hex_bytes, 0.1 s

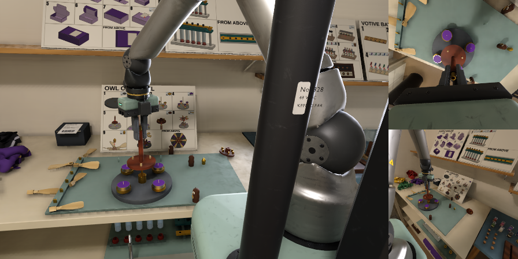R -156 301 704, 0 100 0, 77 0 64, 14. Camera 1295, 1 36 93, 100 -4 0

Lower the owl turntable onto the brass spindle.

7FF80089C800800800E99
